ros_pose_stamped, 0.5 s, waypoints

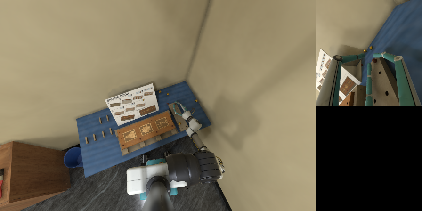R 589 -259 61, 89 40 -24, -22 -10 -97, 30, tips 0 -21 199, 19 11 200, -19 11 200. Base. Camera 33 -17 1234, 43 -5 -90, -13 -99 0
pose: {position: {x: 0.5895, y: -0.2595, z: 0.0605}, orientation: {x: -0.660, y: 0.428, z: -0.336, w: 0.517}}
gripper: {position: 0.0302}
thumb: {thumb_x: 0.0000, thumb_y: -0.0210, thumb_z: 0.1991}
index: {index_x: 0.0190, index_y: 0.0106, index_z: 0.1999}
middle: {middle_x: -0.0188, middle_y: 0.0109, middle_z: 0.1996}
base: {forward: 0.0000, left: 0.0000, turn_left: 0.000}

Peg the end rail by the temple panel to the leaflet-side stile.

pose: {position: {x: 0.5749, y: -0.2663, z: 0.0670}, orientation: {x: -0.660, y: 0.429, z: -0.336, w: 0.517}}
gripper: {position: 0.0306}
thumb: {thumb_x: 0.0000, thumb_y: -0.0211, thumb_z: 0.1990}
index: {index_x: 0.0193, index_y: 0.0104, index_z: 0.1999}
middle: {middle_x: -0.0186, middle_y: 0.0109, middle_z: 0.1996}
